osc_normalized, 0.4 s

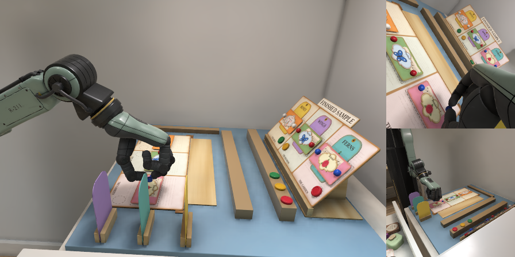R 511 -198 58, 4 -20 -98, 100 3 4, 0, tips 22 42 129, 24 69 131, 8 53 80, -13 50 71. Camera 440 -684 378, 30 88 -37, 95 -31 4

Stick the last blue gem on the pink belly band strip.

[-0.065, -0.114, -0.052, -0.001, 0.001, -0.008, 1.00, 0.000, 0.000, 0.000, 0.000, 0.000, 0.000, 0.000, 0.000, 0.000, 0.000, 0.000, 0.000]
